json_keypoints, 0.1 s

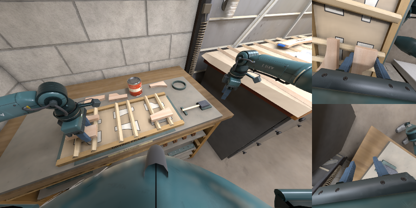R 575 -399 86, 1 0 -100, -90 45 -1, 53. L 331 289 81, 0 0 -100, -94 -34 0, 57. Base. Head 0 46. Camera 110 0 483, 69 0 -72, 0 -100 0
{"right": {"points": [573.8, -399.1, 206.0, 607.2, -415.4, 86.2, 542.2, -383.0, 85.8]}, "left": {"points": [331.4, 289.5, 200.9, 295.2, 276.1, 80.9, 367.5, 302.3, 80.8]}, "base": [0.0, 0.0, 0.000], "head": [0.000, 0.803]}

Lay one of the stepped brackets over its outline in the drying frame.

{"left": {"points": [331.9, 290.6, 190.1, 300.3, 278.9, 70.2, 363.3, 301.8, 70.0]}, "base": [0.1, -0.2, 0.000], "head": [0.001, 0.801]}
